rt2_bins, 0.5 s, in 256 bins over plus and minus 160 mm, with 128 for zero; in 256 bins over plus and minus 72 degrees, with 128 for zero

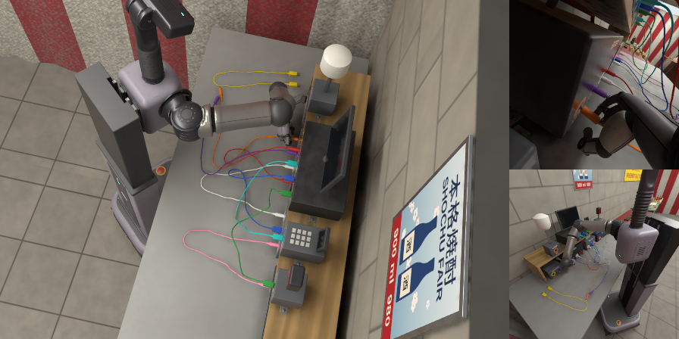R 454 -261 26, 30 -34 -89, -75 -66 -1, 14, tips 14 21 90, 14 58 91, 6 37 59, -8 34 53. Base. Camera -329 -879 1816, 30 30 -91, 81 -59 7

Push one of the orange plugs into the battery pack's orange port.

0 128 128 128 128 128 128 205 128 130 128 129 126 128 127 128 132 128 128 127 128 128 128
